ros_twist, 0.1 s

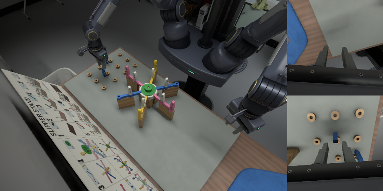R 499 -333 112, 0 1 -100, 1 -100 -1, 32. L 395 378 210, 0 0 -100, -40 -92 0, 32. Base. Camera 814 332 817, -39 -41 -83, -70 71 -2

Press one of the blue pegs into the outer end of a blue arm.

right_twist: {linear: {x: -0.001, y: -0.008, z: -0.012}, angular: {x: 0.00, y: 0.00, z: 0.00}}
right_gripper: {position: 0.032}
left_twist: {linear: {x: 0.000, y: 0.000, z: 0.000}, angular: {x: 0.00, y: 0.00, z: 0.00}}
left_gripper: {position: 0.032}
cmd_vel: {linear: {x: 0.000, y: 0.000}, angular: {z: 0.00}}
